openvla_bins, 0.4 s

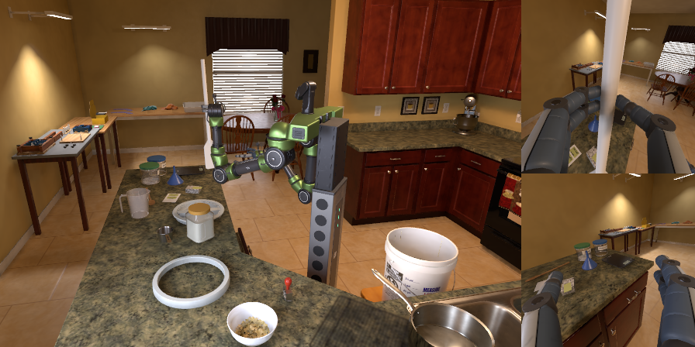R -116 -136 2374, -88 -10 46, 47 -30 83, 126, tips 0 -75 146, 12 74 147, -12 74 147. L -313 -385 2066, -60 -18 78, 80 -21 57, 15, tips 0 17 144, 12 -16 146, -12 -16 146. Base. Camera 1859, 1 -94 -35

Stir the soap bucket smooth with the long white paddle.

128 128 128 128 128 128 255 128 128 128 128 128 128 128 128 128 128 128 128 128 128 128 1 128 129 128 128 128 128 128 128 127 129 113 170
